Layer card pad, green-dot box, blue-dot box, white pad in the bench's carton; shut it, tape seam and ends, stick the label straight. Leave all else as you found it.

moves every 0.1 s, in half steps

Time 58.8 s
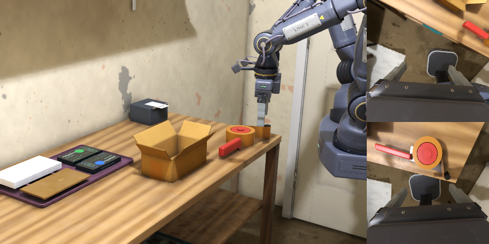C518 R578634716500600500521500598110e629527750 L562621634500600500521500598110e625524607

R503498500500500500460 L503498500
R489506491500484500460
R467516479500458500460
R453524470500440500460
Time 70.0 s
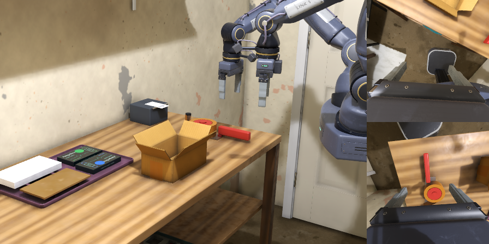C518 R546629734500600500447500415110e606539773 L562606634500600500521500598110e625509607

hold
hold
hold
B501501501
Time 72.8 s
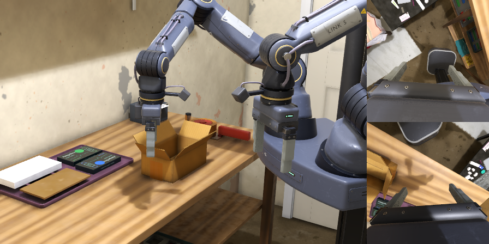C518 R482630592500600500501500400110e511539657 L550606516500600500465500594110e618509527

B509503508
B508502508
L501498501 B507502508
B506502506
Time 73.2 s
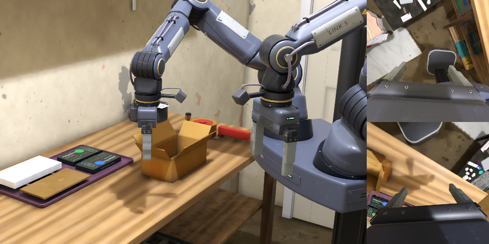C518 R479630585500600500504500400110e507539652 L550606512500600500462500593110e617509525

B504502504
hold
hold
hold
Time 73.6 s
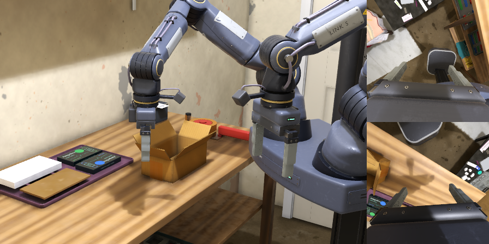C518 R479629584500600500505500400110e506539650 L550606511500600500462500592110e617509525

B501500501
hold
B502500501
B502501502
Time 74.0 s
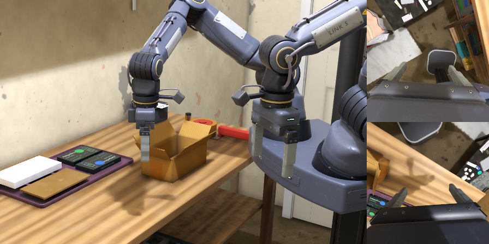C518 R478630583500600500505500400110e505539650 L550606511500600500461500592110e617509524

B502501503
B502501502
B503501502
B503501503
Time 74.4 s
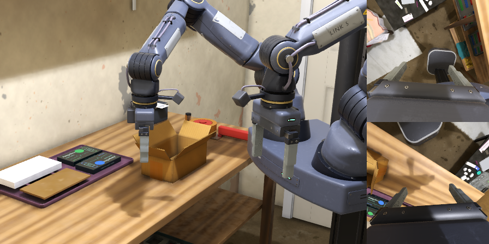C518 R478629581500600500506500400110e504539648 L550606509500600500461500592110e617509524

B503501504
B504501504
B504501503
B504501503
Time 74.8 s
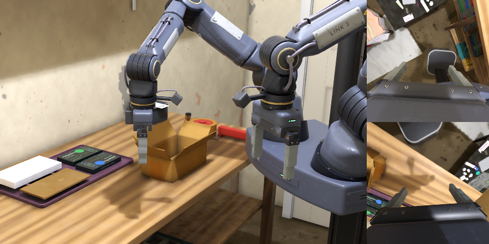C518 R477629579500600500507500400110e502539646 L549606508500600500460500591110e616509523

B504501504
B505501505
B505502505
B505502505
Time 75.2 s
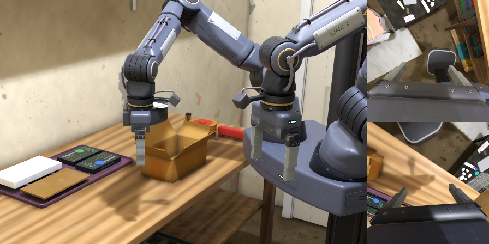C518 R476629576500600500508500400110e500539643 L549606506500600500458500591110e616509521

B505501504
B505501505
B505502505
B505502505
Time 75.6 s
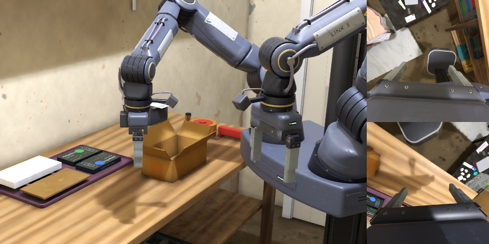C518 R474630573500600500510500400110e498539640 L549606504500600500457500590110e615509520

B505502505
B505502505
B505501505
B505501505
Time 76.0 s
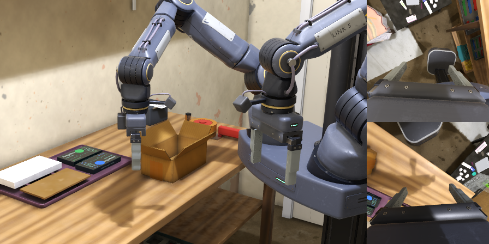C518 R473629569500600500511500401110e495539637 L549606501500600500456500590110e615509519

B505502505
B505502505
B505501504
B504501504
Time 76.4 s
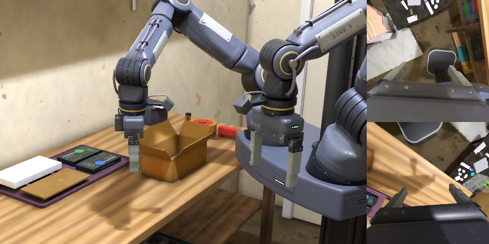C518 R472629565500600500513500401110e493539634 L548606498500600500454500589110e614509517

B504502505
B505502505
B505501504
B504501503
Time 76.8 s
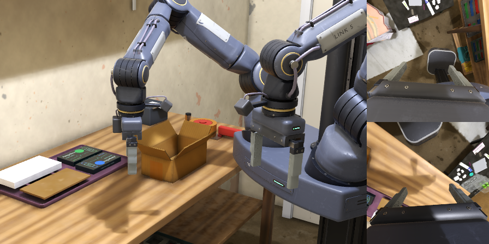C518 R471629562500600500514500401110e491539631 L548606496500600500453500588110e614509516

B503501503
B503501503
B503501504
B503501503
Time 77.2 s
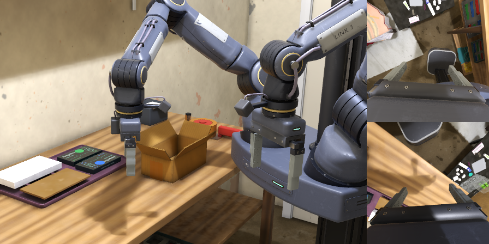C518 R470629560500600500515500401110e490539629 L548606495500600500452500588110e614509515

B503501502
B502501502
B502501502
B502500502
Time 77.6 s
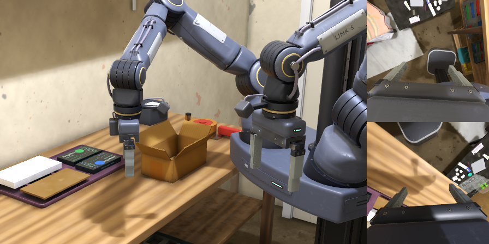C518 R470630558500600500516500401110e489539627 L548606494500600500452500588110e614509514

hold
B501500501
hold
hold
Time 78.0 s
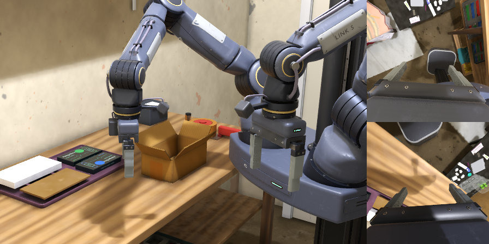C518 R469629557500600500516500401110e488539627 L548606493500600500451500587110e613509514

B507503507
B521507520
B533512533
B540514539
